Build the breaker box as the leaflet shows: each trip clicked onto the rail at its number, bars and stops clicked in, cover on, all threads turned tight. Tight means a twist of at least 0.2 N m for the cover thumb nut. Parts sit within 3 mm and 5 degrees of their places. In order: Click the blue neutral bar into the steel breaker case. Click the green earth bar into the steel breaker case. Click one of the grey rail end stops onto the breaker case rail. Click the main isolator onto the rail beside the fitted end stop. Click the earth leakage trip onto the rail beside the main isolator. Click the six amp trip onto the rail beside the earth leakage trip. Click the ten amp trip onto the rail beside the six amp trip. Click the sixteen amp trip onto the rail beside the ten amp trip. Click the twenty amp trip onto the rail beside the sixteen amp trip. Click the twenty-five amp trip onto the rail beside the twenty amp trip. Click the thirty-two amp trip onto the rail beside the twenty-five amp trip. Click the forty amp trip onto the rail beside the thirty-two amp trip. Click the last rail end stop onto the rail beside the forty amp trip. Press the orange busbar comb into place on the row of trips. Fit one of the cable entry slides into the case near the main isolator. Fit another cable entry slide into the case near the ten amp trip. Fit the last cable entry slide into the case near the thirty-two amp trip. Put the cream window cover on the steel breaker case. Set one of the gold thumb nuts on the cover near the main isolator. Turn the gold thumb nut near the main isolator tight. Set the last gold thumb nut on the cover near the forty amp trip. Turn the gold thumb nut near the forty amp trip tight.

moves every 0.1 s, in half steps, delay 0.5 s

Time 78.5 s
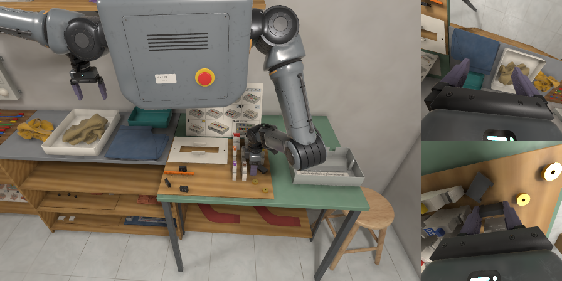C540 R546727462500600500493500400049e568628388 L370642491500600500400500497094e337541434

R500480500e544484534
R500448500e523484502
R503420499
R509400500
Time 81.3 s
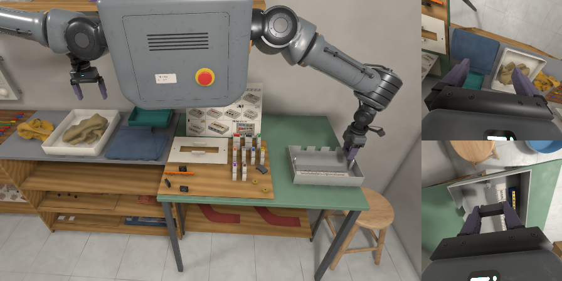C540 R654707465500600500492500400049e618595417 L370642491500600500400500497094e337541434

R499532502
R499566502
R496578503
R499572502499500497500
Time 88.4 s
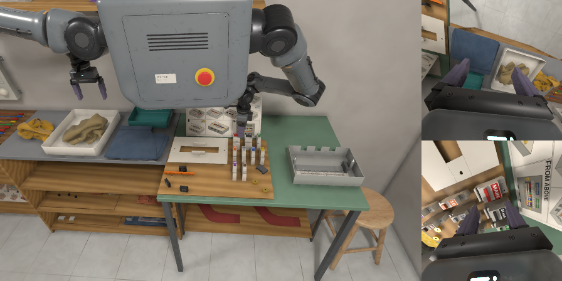C540 R534709512500600501518499598058e587622462 L370642491500600500400500497094e337541434

R501546498499504502500
R499552497
R500544500
R502524501
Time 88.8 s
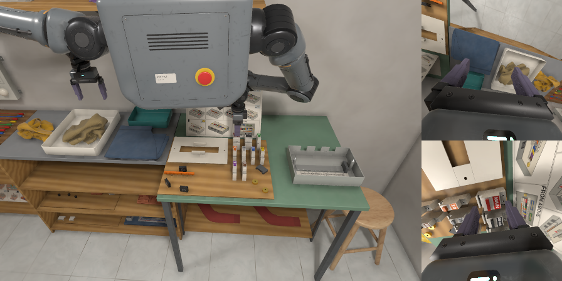C540 R530709514501600500507499600058e584621467 L370642491500600500400500497094e337541434

R500508500
R500500500
R500500500499500502460
R500500500500500500460
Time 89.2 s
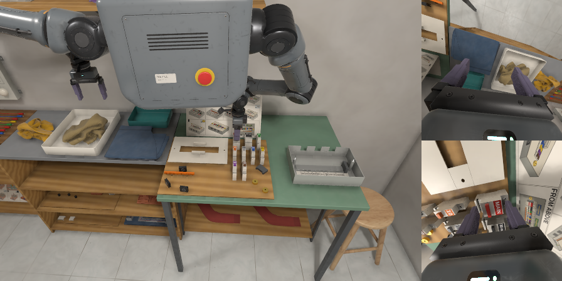C540 R530717513500600500508500600058e582622466 L370642491500600500400500497094e337541434

R500500500500500500460
hold
hold
R500500500500500500460
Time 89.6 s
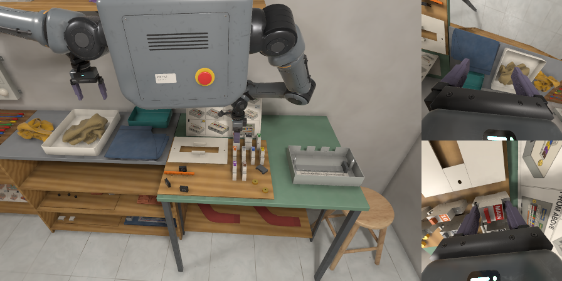C540 R530720513500600500508500600058e582623466 L370642491500600500400500497094e337541434

R500500500500500500490
R500500500500500500490
R500500500500500500490
hold
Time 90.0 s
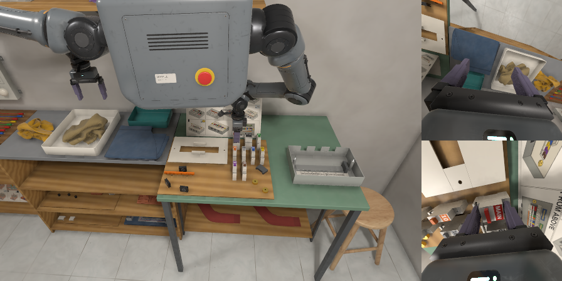C540 R530720513500600500508500600046e582623466 L370642491500600500400500497094e337541434

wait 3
R500466500
R500432500
R505404503500496500500e532470517
R517394497500488500500e547442536
R552424483500462500500e575416529
R587464466498436499500e590404507
R604490454498426499500e586412481
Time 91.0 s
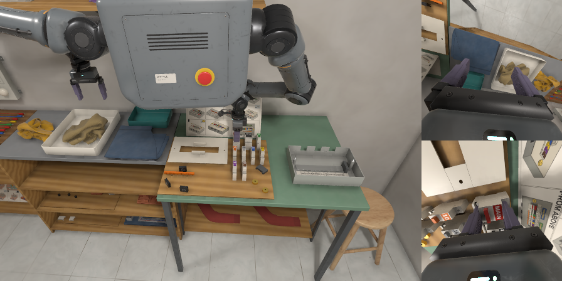C540 R530717513499600500508500600045e583622466 L370642491500600500400500497094e337541434

R597498460500428500500e573428468
R564500473500448500500e545434495
R534500485500470500500e521426530
R516500494500482500500e503424550
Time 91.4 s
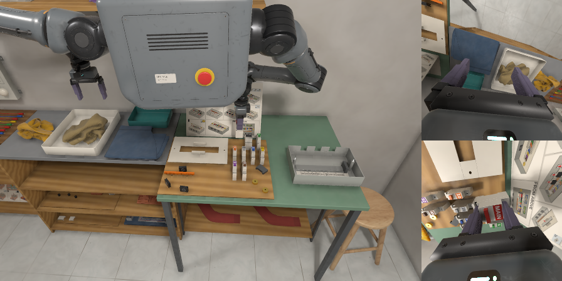C540 R534698512499600501495499600045e594611471 L370642491500600500400500497094e337541434

R521500492498486499500e498424550
R521500488497486501500e488426552
R525500490500484500500e481424553
R524500491500484500500e473432552
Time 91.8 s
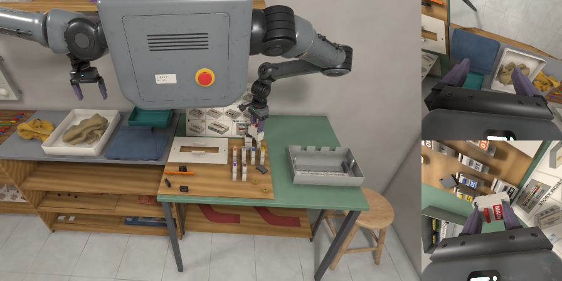C540 R554697503500600500448500585045e609594468 L371642491500600500400500497094e337542434

R525498490498486499500e472442544
R519496493499492497500e481466526
R510498498499496497500e493486510
Re496498505
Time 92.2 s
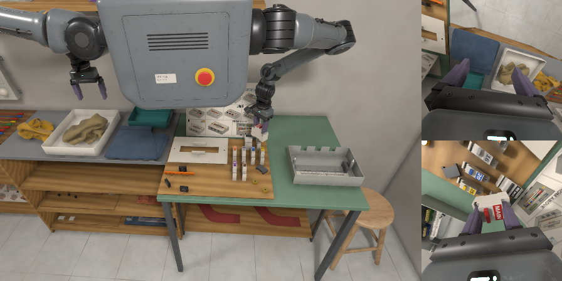C540 R558697502499600500437500578045e608577479 L370642491500600500400500497094e337542434

R501500498
hold
hold
R517500493500522500500e524512472
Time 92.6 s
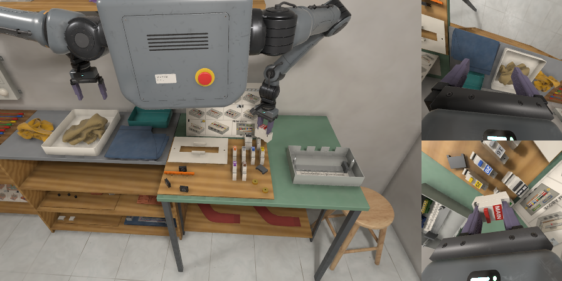C540 R562697501500600500430500571045e603565488 L370642491500600500400500497094e337542434

R534500485500548500500e548524441
R551500478500564500500e564530413
R556500480502574501500e562528403
R562502476502578501500e549520410
R562502476500580500500e535512426
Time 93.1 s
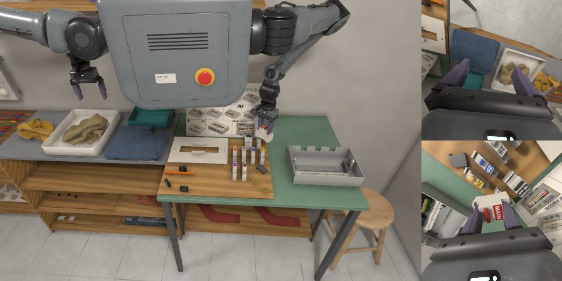C540 R563697500500600499429501571045e603565488 L370642491500600500400500497094e337542434

R559500477500580500500e526500441
R559500477500578500500
R559500477500578500500
R559502477500578500500
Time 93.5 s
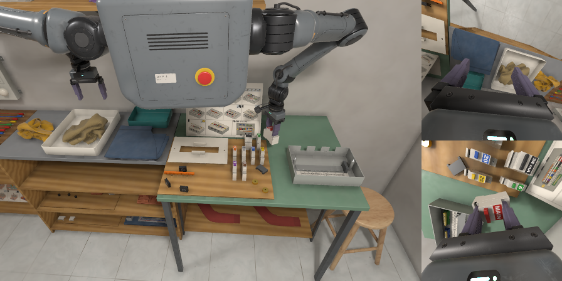C540 R572698496500600499468500595045e615571471 L370642491500600500400500497094e337542434

R559502477500578500500
R560502476500580500500
R559500477500580500500
R559500475500578500500
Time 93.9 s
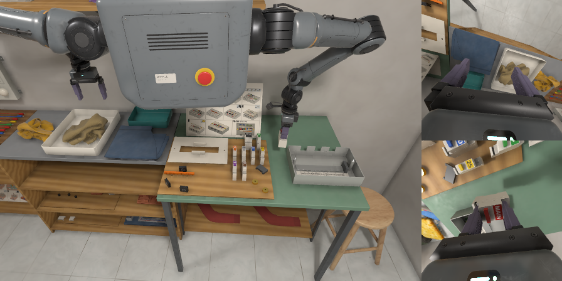C540 R586698491499600500528500596045e621571457 L370642491500600500400500497094e337542434

R560500476500578500500
R560500476500580500500
R559500477500580500500
R559502477501578498500
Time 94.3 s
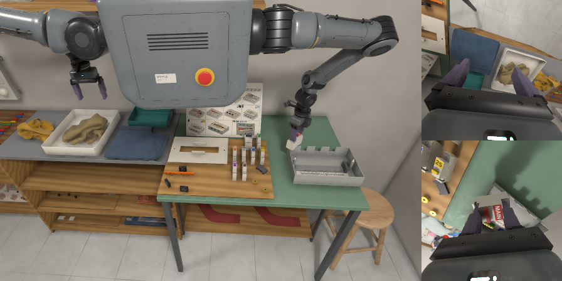C540 R599699486499600500578501563045e625569448 L370642491500600500400500497094e337542434

R559502477500578500500
R559500477500580500500
R560500476498580499500
R560500476498578499500
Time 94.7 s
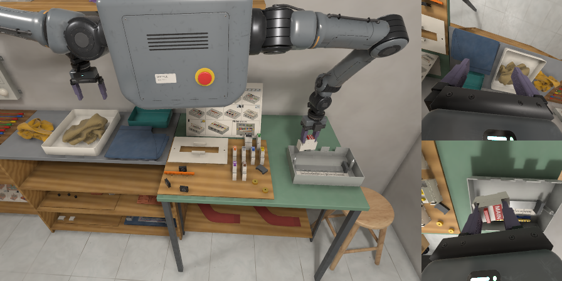C540 R612699481499600500600501507045e626567441 L370642491500600500400500497094e337542434

R560500476500578500500
R560500476500580500500
R560502476500580500500
R557500478498576499500
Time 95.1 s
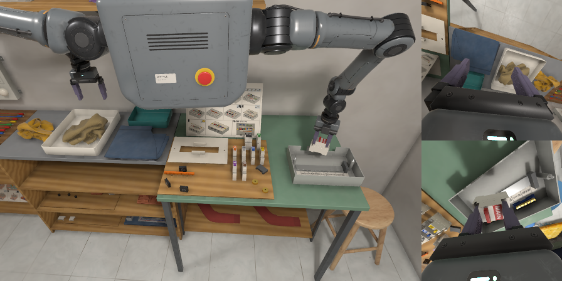C540 R625699476500600501586501449045e627565437 L370642491500600500400500497094e337542434

R547500480498562499500
R533500487501544498500
R517500493501524498500
hold
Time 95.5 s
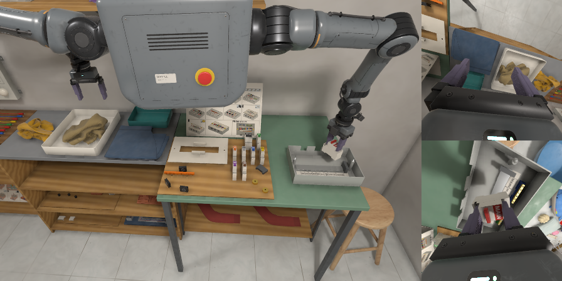C540 R638700470500600501542501409045e627564435 L370642491500600500400500497094e337542434

hold
hold
R499530502499500502500
R499562502
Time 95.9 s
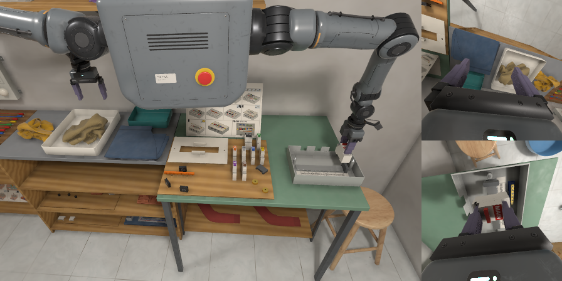C540 R648700466500600500496500400045e627565435 L370642491500600500400500497094e337542434

R497576501
R503570499
R504552500
R503536499
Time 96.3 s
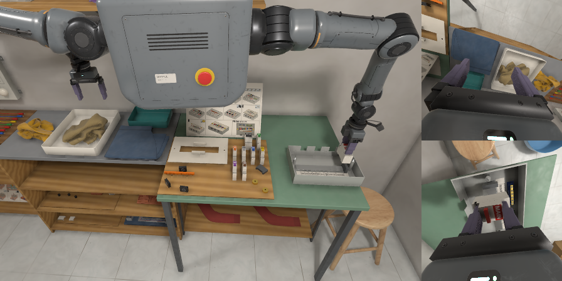C540 R649700466501600500492500400045e627565434 L370642491500600500400500497094e337542434

R503526499
R501522498
R499518502
R499520502
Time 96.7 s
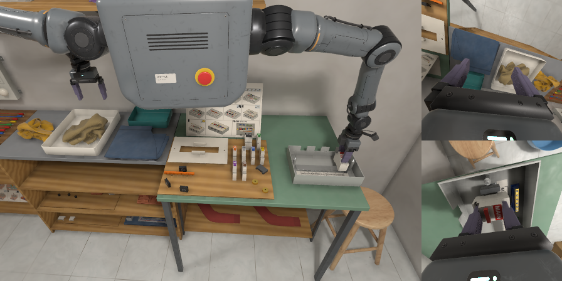C540 R649715466499600500492500400045e624577444 L370642491500600500400500497094e337542434

hold
hold
R499506502
R499496502
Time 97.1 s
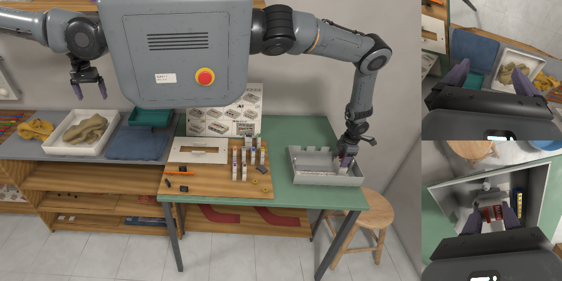C540 R650720466500600500492500400045e622582447 L371642491500600500400500497094e337541434

R499492502
hold
hold
hold
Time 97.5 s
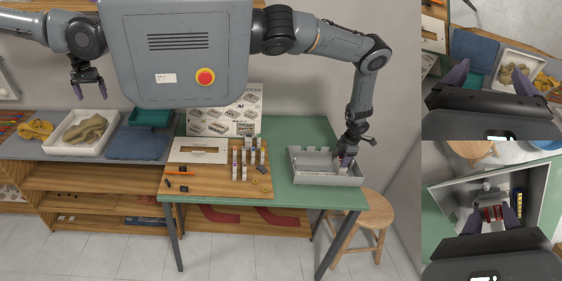C540 R650720466500600500492500400045e622582447 L371643491500600500400500497094e337542434

R501494503500500500514
hold
hold
hold
hold
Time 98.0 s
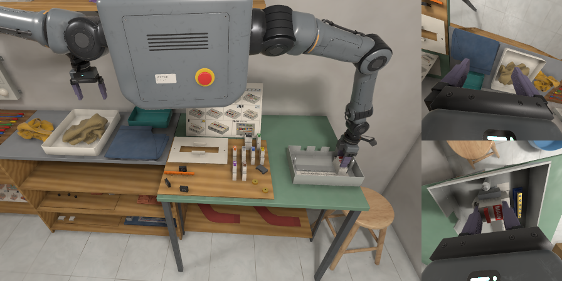C540 R650720466500600500492500400045e622582446 L370642491500600500400500497094e337542434

R498500499
hold
hold
hold
R500466500
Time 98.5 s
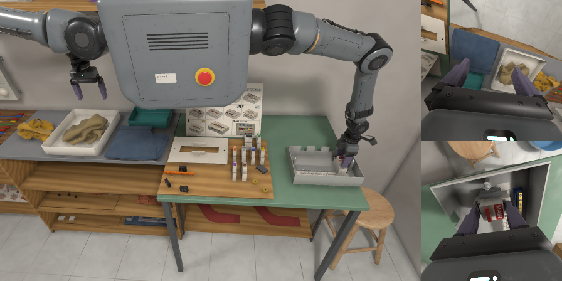C540 R650720466500600500492500400059e622581446 L370642491500600500400500497094e337542434

R495438502500494500500
R468444516500468500500
R430470531500440500500
R410488541500426500500
R410496539500422500500
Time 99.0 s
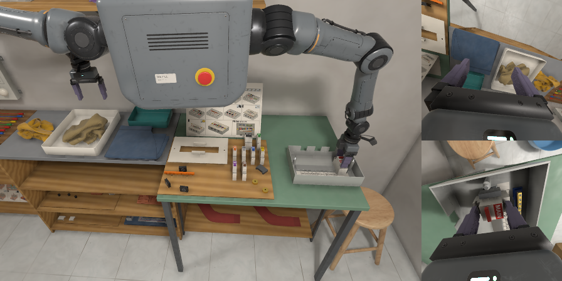C540 R650719466500600500492500400059e623581446 L370642491500600500400500497094e337542434

R410500541499422502500
R408500540499422502500
R409500543500422500500e492508536
R410500539500422500500
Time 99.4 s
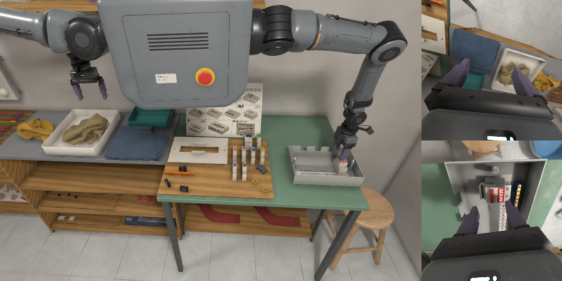C540 R642709470500600500516500401059e626571441 L370642491500600500400500497094e337542434

R409498543500422500500
R409500538500422500500
R410500541500420500500
R410500539500422500500
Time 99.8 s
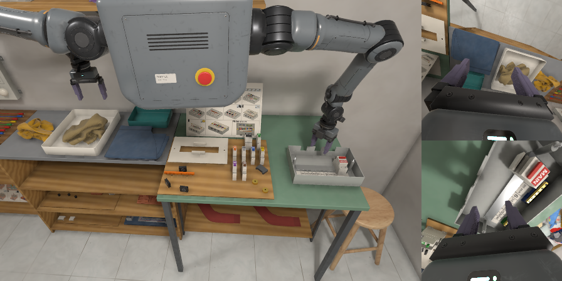C540 R622708479500600500569500427059e625572444 L370642491500600500400500497094e337542434

R410500541500422500500
R410500541500422500500e463516569
R410500541500422500500
R410500541500422500500
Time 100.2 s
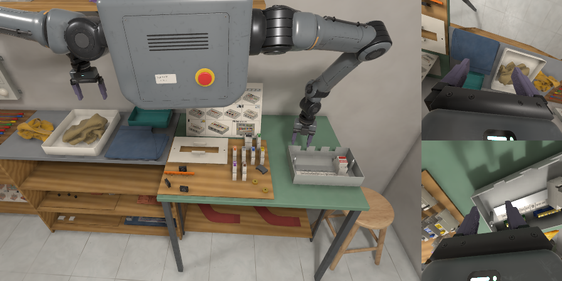C540 R602708487500600500598500479059e622575453 L370642491500600500400500497094e337542434

R410500539500422500500
R410500539500422500500
R410498541500422500500
R413498538500426500500e440514556
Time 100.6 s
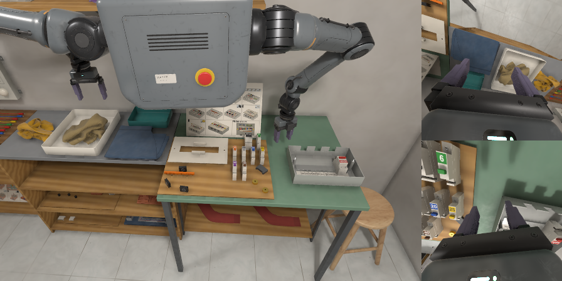C540 R582708496500600500592500538059e616578466 L370642491500600500400500497094e337542434

R429498533500440500500e452514539
R449500522500456500500e461508530
R474500512500476500500
hold
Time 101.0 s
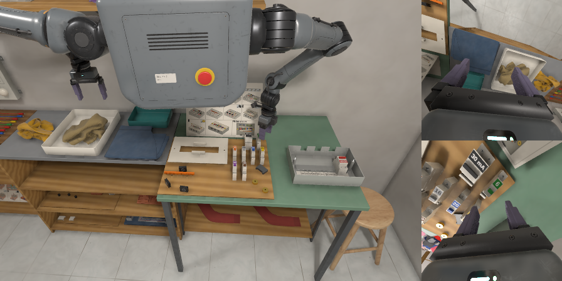C540 R562708505500600500554499584059e605582481 L370642491500600500400500497094e337542434

hold
hold
R499518497
R500536496
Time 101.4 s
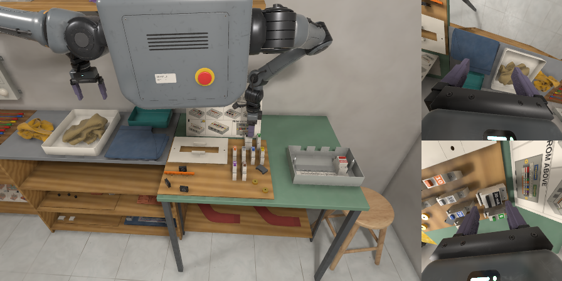C540 R546708512500600501511499599059e594584491 L370642491500600500400500497094e337542434

R500542496499500502500
R500536500
R501532503
R500528500
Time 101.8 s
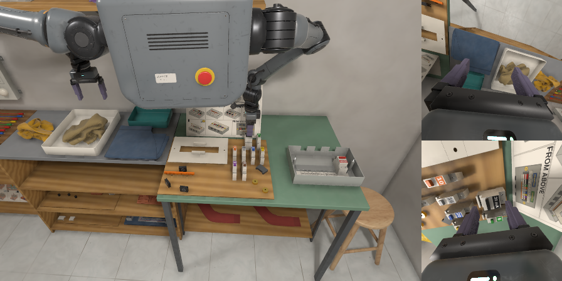C540 R546708513500600501508499600059e593584492 L370642491500600500400500497094e337542434

R500516500
hold
hold
R500500500500500500460
